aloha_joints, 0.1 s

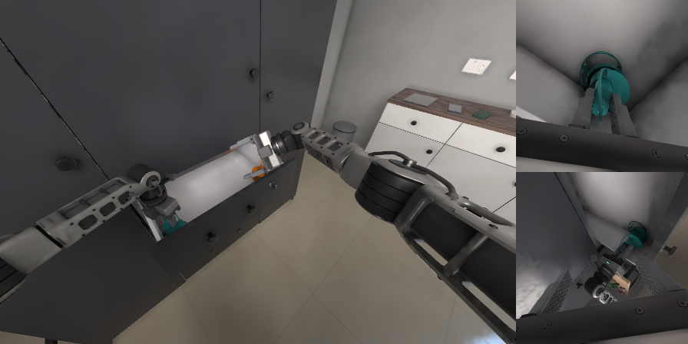R joints 73 -4 -79 22 137 -68 -150, 574 108 256, -10 88 -46, -47 -45 -76, 94. L joints 29 48 -39 88 -126 87 5, 436 342 88, 1 1 -100, -31 -95 -1, 24. Torso joints 444. Base. Head 6 42. Camera 123 8 623, 74 7 -67, 10 -100 0
[0.504, 0.842, -0.673, 1.533, -2.206, 1.518, 0.081, 0.21, 1.272, -0.070, -1.371, 0.385, 2.387, -1.179, -2.624, 0.85, 0.444, 0.000, 0.000, 0.000, 0.098, 0.733]

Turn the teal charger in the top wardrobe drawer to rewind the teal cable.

[0.479, 0.822, -0.626, 1.533, -2.231, 1.542, 0.292, 0.00, 1.271, -0.070, -1.371, 0.384, 2.387, -1.179, -2.626, 0.85, 0.444, 0.000, 0.000, 0.000, 0.097, 0.733]
